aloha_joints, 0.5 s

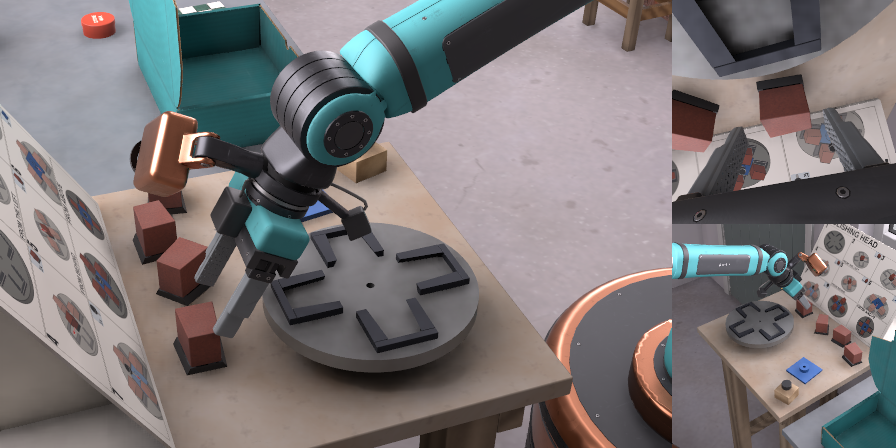R joints 12 5 107 -5 38 9, 783 -163 68, 48 -15 -87, 30 95 0, 72. Camera 1159 538 725, -48 -65 -58, -81 59 1
[0.206, 0.094, 1.861, -0.082, 0.662, 0.152, 0.66]

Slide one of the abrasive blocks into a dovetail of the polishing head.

[0.204, 0.152, 1.866, -0.108, 0.596, 0.183, 0.66]
